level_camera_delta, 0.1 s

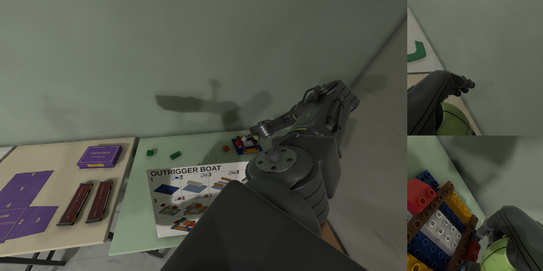R 325 648 594, 36 93 6, -21 1 98, 16, tips 14 24 124, 15 65 125, 6 45 63, -10 43 56, -22 42 51. L -529 134 152, 23 37 90, 97 -4 -23, 96, tips 15 12 123, 21 -106 124, 4 -106 125, -13 -107 122, -28 -104 102. Base. Head -50 46. Camera 690, 0 72 70, 100 0 0

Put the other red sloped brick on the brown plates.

R499505497499499500485t501506499i501494499m500499500r500500500l501499500 L501500501500500500500 B500500500
